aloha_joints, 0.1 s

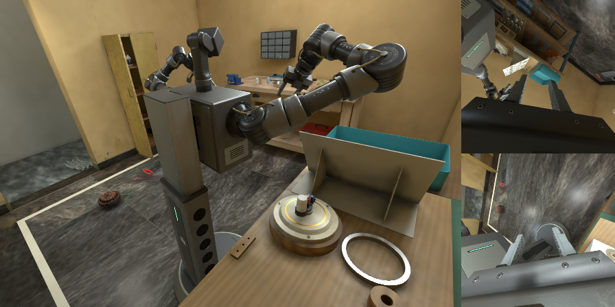R joints 124 47 -80 126 -61 38 -28, 388 -134 367, 0 56 -83, 68 -61 -41, 56. L joints 104 87 -57 121 -79 57 93, 340 364 363, 11 -78 -62, 88 36 -30, 44. Torso joints 689. Base. Camera -429 -745 634, 54 69 -48, 76 -64 -7
[1.808, 1.521, -0.998, 2.109, -1.375, 1.001, 1.618, 0.40, 2.158, 0.818, -1.402, 2.206, -1.070, 0.669, -0.493, 0.51, 0.689, 0.000, 0.000, 0.000]

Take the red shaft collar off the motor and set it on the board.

[2.126, 1.462, -1.307, 2.117, -1.351, 1.019, 1.608, 0.40, 2.157, 0.819, -1.399, 2.205, -1.072, 0.671, -0.494, 0.51, 0.689, 0.000, 0.000, 0.000]
